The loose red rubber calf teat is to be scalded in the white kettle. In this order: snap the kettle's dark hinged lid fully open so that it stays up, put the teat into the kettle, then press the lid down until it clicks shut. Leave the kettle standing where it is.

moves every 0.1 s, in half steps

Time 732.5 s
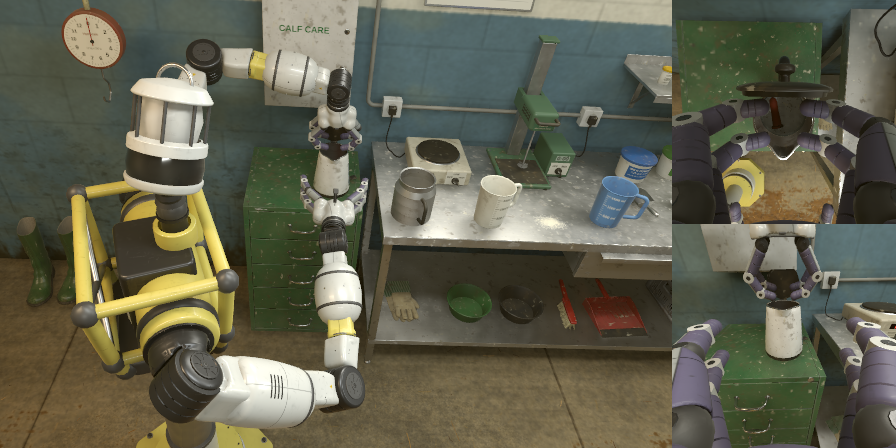C540 R517790657501506600600500499202t529383735i529617734m471617735r471383734e523823462 L517778718500593536600499501044t530535710i529466711m471465710r471535710e400684686

L500436491528500501500e508456473
L502426496528500501500e508458473
L500426504523500502500e507462475
L500442529516500503500e503476484
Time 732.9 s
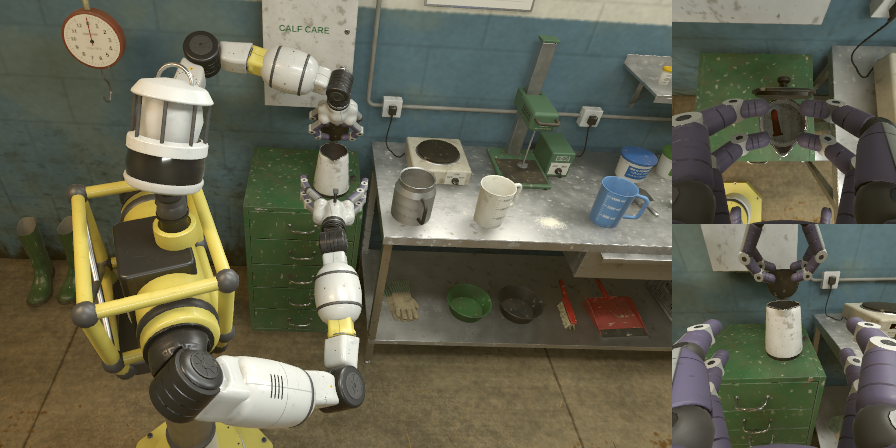C540 R517790657501506600600500499202t529383735i529617734m471617735r471383734e523823462 L517763718501584554600499501044t530535710i529466711m471465710r471535710e400675680

L499462552510500502500e502492495
L500492559e500506504
L499516552e500516509
L500538530500500500500e501520512
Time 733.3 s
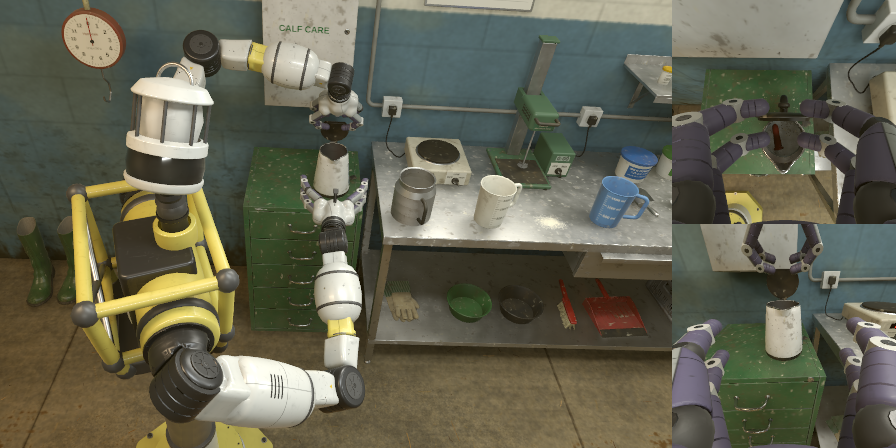C540 R517790657501506600600500499202t529383735i529617734m471617735r471383734e523824462 L517760728500582557600500501044t530535710i529466711m471465710r471535710e400676681

L499550506498500499500e503520512
L501544483489500500500
L499528467481500498500
L499518467474500499500
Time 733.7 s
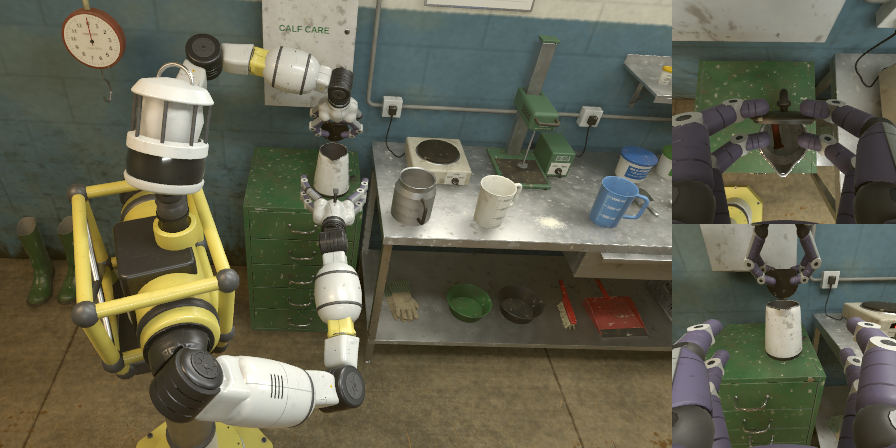C540 R517790657501506600600500499202t529383735i529617734m471617735r471383734e523823462 L517768726500586551600500501044t530535710i529466711m471465710r471535710e401679683

L501522474470500500500i500502499m500502499r500498499
L502532481471500500500t500498499i500505498m500506498r500494498
L501536478472500499500t500499500i500501500m500502500r500498500
L500532471477500498500t500500501i500498501m500499501r500502501
